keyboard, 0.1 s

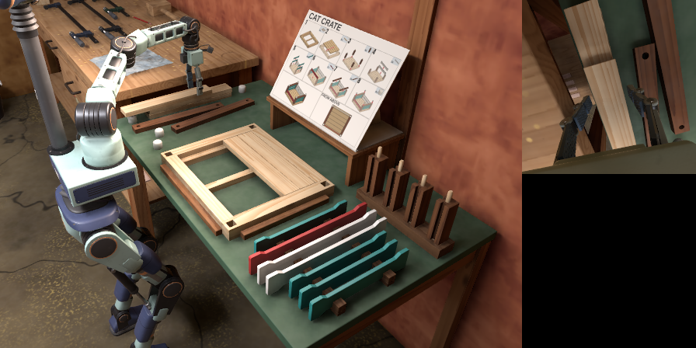R -294 923 1946, 0 100 0, 55 0 -84, 82. Base. Camera 1001, 0 58 81, 100 0 0

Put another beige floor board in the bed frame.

> r4
